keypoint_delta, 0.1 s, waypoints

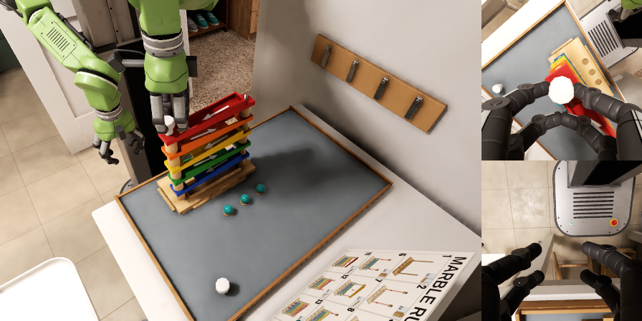R -292 635 557, -5 100 7, 79 0 62, 44, tips 18 -30 146, 18 30 147, -18 30 146, -18 -30 147. L -105 396 431, 0 100 0, -3 0 100, 21, tips 18 18 146, 18 -19 147, -18 -5 141, -18 5 141. Base. Camera 1446, 4 76 65, 100 -6 0

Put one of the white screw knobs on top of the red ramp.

R499500500498500496505500502t500500500i500500500m500500500r500500500 L499502491514500483487500518t500466481i500548469m500531478r500470478 B500500500
